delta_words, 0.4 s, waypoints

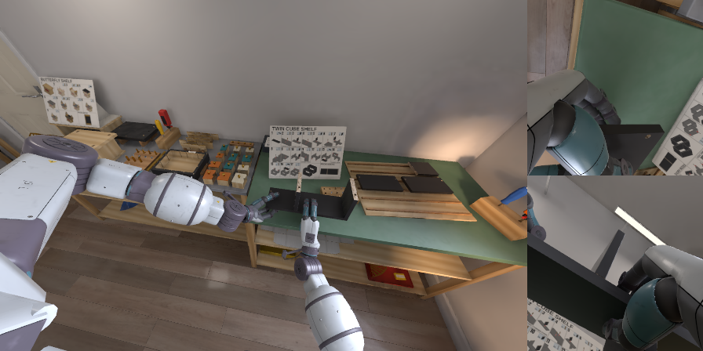R 195 628 449, 21 -1 98, -3 -100 0, 9, tips 22 43 153, 32 72 154, 7 72 154. L 50 639 480, 79 0 61, 0 -100 1, 50, tips 21 -23 154, 30 -93 154, 6 -93 154. Base. Camera 756, 0 71 71, 100 0 0

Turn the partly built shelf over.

R up 1 near 1 tipaway 0 close 9t503533486i498478490m500488495 L left 41 near 39 ccw 2 open 1t500500500i500501500m500500500 B500500500
